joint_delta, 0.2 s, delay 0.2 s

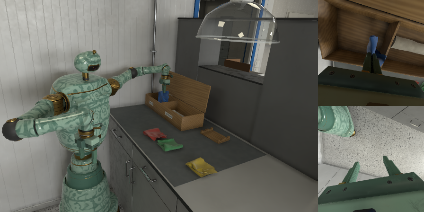R joints 96 69 -78 115 -129 124 -87, 424 -342 1040, -1 0 -100, 100 -1 -1, 68. L joints 61 105 -50 66 -124 120 -17, 249 737 1079, 0 0 -100, 85 -52 0, 3. Torso joints 318. Base. Camera 1125 -976 1644, -44 83 -34, 87 49 5

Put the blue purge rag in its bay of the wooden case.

L512502477507514482512503 B500500500
